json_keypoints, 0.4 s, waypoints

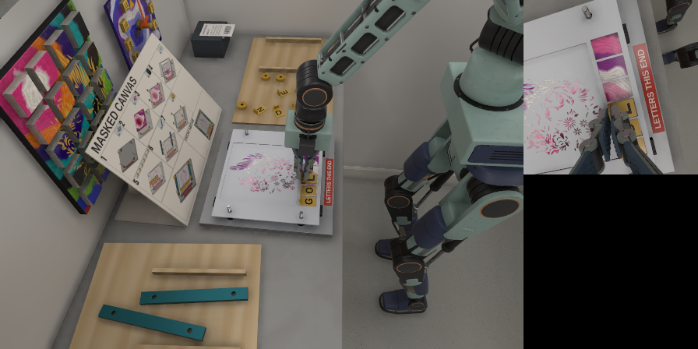R 444 161 70, 5 -6 -100, -100 2 -5, 3. Base. Camera 435 742 799, 12 -61 -78, -99 -11 -6
{"arm": {"points": [437.9, 168.1, 189.6, 455.4, 160.6, 70.6, 432.6, 160.9, 69.4]}, "base": [0.0, 0.0, 0.000]}

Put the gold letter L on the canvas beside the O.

{"arm": {"points": [437.8, 167.3, 186.2, 452.5, 161.3, 66.8, 432.5, 161.7, 66.1]}, "base": [-0.1, 0.2, 0.000]}
